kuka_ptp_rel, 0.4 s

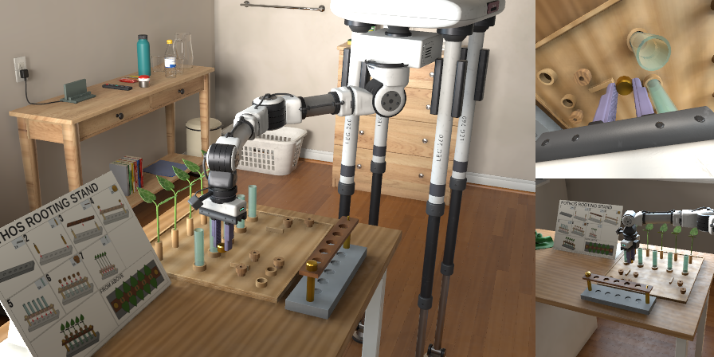R joints 47 86 -91 67 86 -87 -159, 864 -147 65, 1 0 -100, -2 -100 0, 24. Torso joints 657. Base. Camera 2021 689 775, -80 -49 -35, -53 85 2

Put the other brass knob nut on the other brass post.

PTP_REL {A1 5.98, A2 2.78, A3 1.57, A4 23.27, A5 2.17, A6 -2.89, A7 0.34}
GRIP(0.0)
